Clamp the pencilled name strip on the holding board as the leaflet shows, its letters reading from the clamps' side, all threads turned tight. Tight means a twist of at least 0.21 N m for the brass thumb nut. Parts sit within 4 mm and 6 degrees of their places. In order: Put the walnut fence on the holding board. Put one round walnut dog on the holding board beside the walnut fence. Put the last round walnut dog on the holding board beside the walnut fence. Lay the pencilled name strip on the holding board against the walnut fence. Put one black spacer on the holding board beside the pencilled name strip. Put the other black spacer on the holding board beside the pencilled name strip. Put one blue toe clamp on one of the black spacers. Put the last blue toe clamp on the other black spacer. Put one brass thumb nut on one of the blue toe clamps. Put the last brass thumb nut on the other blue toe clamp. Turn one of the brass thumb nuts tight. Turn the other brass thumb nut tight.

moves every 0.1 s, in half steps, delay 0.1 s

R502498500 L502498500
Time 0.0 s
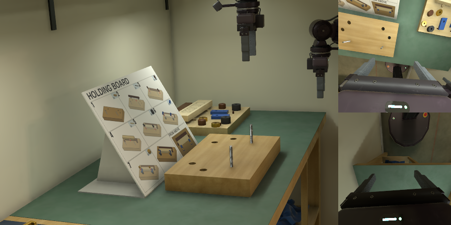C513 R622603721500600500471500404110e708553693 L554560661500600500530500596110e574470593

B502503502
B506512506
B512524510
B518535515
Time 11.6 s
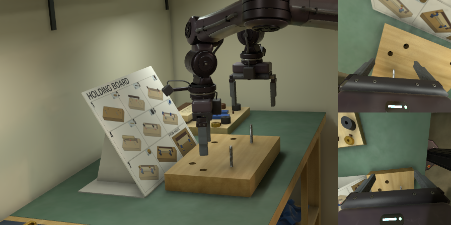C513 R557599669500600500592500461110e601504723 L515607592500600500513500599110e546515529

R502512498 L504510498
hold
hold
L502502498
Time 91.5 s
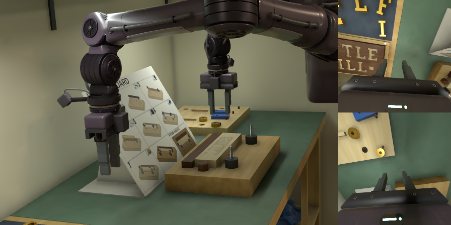C513 R533608696500600499587500450042e597518724 L461597534500600500530500595042e525515500

R506508614502574500500e527516508
R506508614502574500500e516514505
R506510614500572500500e510510503
R506508614500572500500e502508502
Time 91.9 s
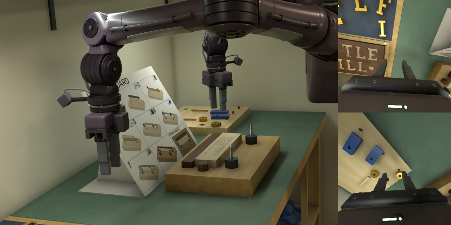C513 R534610721500600499546500411042e605522727 L461597534500600500530500595042e525515500

R506506612502570500500e488506499
R505506602502566500500e480506497
R502506590502558502500e472504496
R503504574502548502500
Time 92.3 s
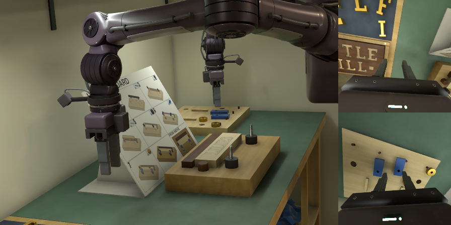C513 R535612745500600499496499400042e604523727 L461597534500600500530500595042e526515500

R504502556500538500500
R502500536500526500500
R501500520502514500500
R503498508
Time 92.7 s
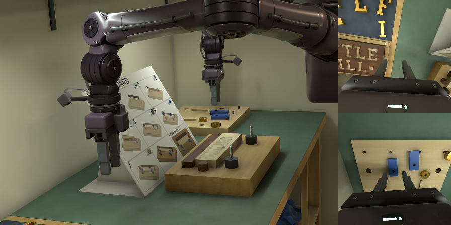C513 R535613757500600499470499404042e600524726 L461597534500600500530500595042e526515500

R502498502
hold
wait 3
R502498496
hold
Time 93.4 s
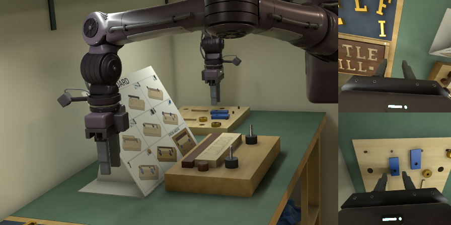C513 R535613758500600500470500405042e600524726 L461597534500600500530500595042e526515500

hold
R504518496
R504538496
R502540498
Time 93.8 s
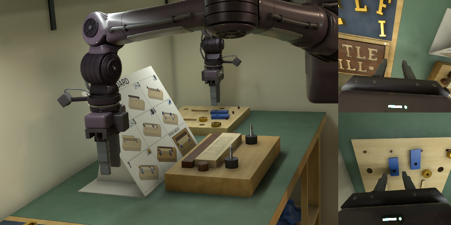C513 R535615757500600500470500405042e600525726 L461597534500600500530500595042e526515500

R500530498500500500460
R502516498500500500460
R504504498500500502460
hold
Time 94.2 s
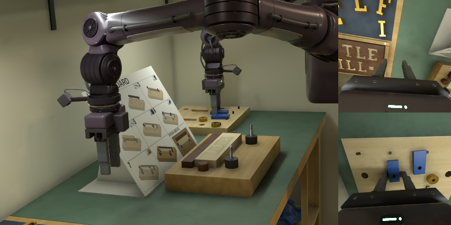C513 R535622757500600500470500405042e598528726 L461597534500600500530500595042e526515500

R502498498500500500470
hold
R502498498
R502494498
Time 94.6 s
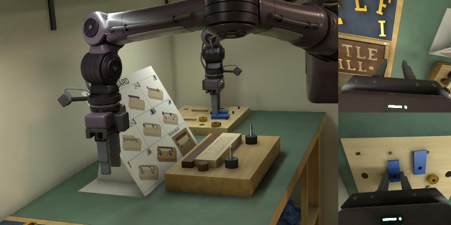C513 R535622757500600500470500405029e598528726 L461597534500600500530500595042e526515500

R504488498
R504482498
R502478496500498500500
R505474484500488500500
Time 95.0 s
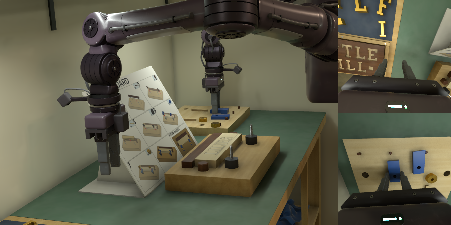C513 R535620757500600500470500405029e599527726 L461597534500600500530500595042e526515500

R508474465500476500500
R508476441500458500500
R511478421500442500500
R513480405500430500500e526488502
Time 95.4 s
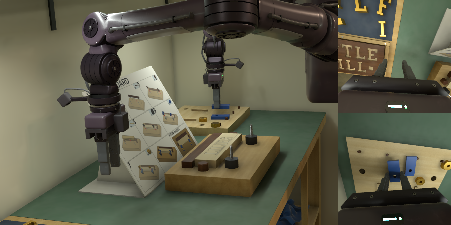C513 R536615750500600500488500401029e604525727 L461597534500600500530500595042e526515500

R517482393500420500500e520488501
R516482389500416500500e516494501
R516482389498416498500e504492500
R516482389498418498500e494488498
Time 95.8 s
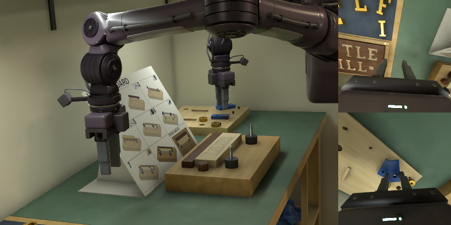C513 R539611727499600501546501411029e611524728 L461597534500600500530500595042e526515500

R516482389500418500500e488488497
R514482389500416500500e476488496
R514482389498416500500e465482492
R516484389498416498500e457476491
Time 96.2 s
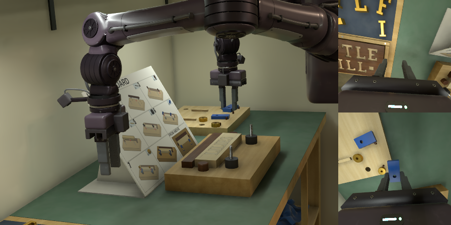C513 R542607703499600501590501456029e610521727 L461597534500600500530500595042e525515500

R516482389500416500500e449474487
R514482389500416500500e438462480
R516482389498418500500e432450469
R516482389498418500500e427450461
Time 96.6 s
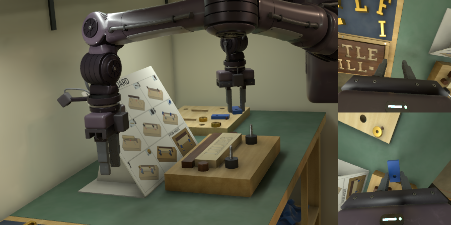C513 R545604678500600501598500520029e599515724 L461597534500600500530500595042e525515500

R517482393500420500500
R513486401500426500500
R512490413498434500500
R511496429498446500500
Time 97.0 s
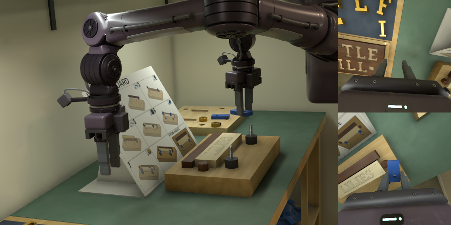C513 R549600655500600501569500572029e583505715 L461597533500600500530500595042e525515500

R510500443498458500500e455486461
R507504461498470500500
R504506478500482500500
R503506490500492500500
